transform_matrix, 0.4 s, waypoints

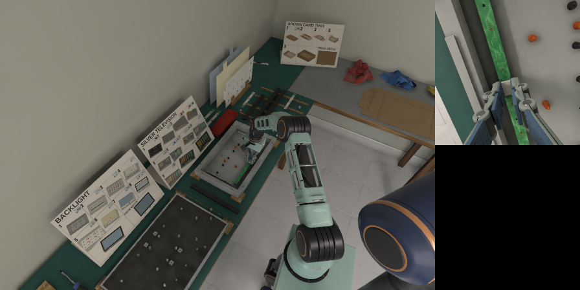R 377 -504 36, 3 -1 -100, 99 -15 3, 13. Base. Camera 177 403 1226, 26 -59 -76, -91 -40 0
matrix: 0.149 0.988 0.033 0.377 0.989 -0.149 -0.007 -0.504 -0.003 0.033 -0.999 0.036; gripper: 0.013
base: 0.000 0.000 0.000

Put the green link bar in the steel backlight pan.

matrix: 0.149 0.988 0.033 0.378 0.989 -0.148 -0.008 -0.502 -0.003 0.034 -0.999 0.025; gripper: 0.000
